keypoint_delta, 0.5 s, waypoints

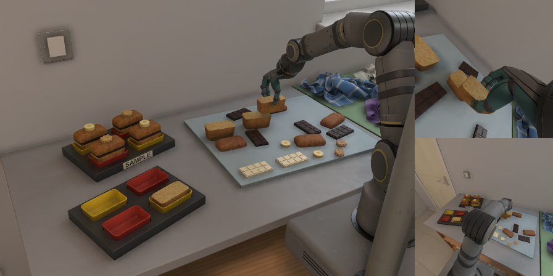R 198 577 1218, 0 100 1, -42 -1 91, 35, tips 13 15 104, 18 62 105, 3 62 105. Base. Camera 693, 0 51 86, 100 -1 0

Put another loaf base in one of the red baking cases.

R392500400496499517502499481t500508499i499494500m501496499
